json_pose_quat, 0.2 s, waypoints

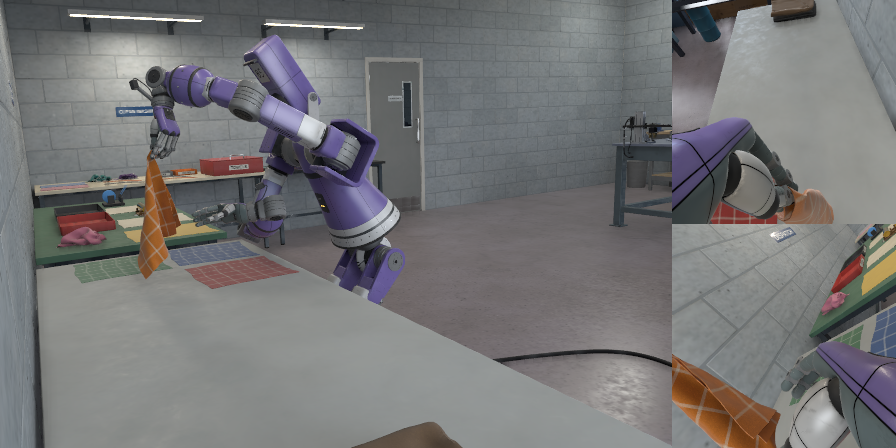R 451 -11 990, 97 20 -14, 20 -98 0, 72, tips 15 3 125, 21 91 125, 4 90 125, -13 91 121. L 579 -6 1194, 37 -25 -90, 30 -88 37, 0, tips 15 -47 123, 21 -53 127, 3 -45 124, -13 -47 122. Base. Camera 908 1641 1257, -48 -86 -18, -87 49 -5
{"right": {"position": [0.451, -0.011, 0.990], "rotation": [0.065, -0.751, -0.075, -0.653], "gripper": 0.072, "thumb": [0.015, 0.003, 0.125], "index": [0.021, 0.091, 0.125], "middle": [0.004, 0.090, 0.125], "ring": [-0.013, 0.091, 0.121]}, "left": {"position": [0.579, -0.006, 1.194], "rotation": [0.161, 0.955, 0.187, 0.163], "gripper": 0.000, "thumb": [0.015, -0.047, 0.123], "index": [0.021, -0.053, 0.127], "middle": [0.003, -0.045, 0.124], "ring": [-0.013, -0.047, 0.122]}, "base": [0.000, 0.000, 0.000]}

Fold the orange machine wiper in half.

{"right": {"middle": [0.004, 0.091, 0.125], "ring": [-0.013, 0.090, 0.121]}, "left": {"rotation": [0.162, 0.956, 0.184, 0.162], "thumb": [0.020, -0.075, 0.106], "index": [0.019, -0.028, 0.115], "middle": [0.005, -0.036, 0.119]}}
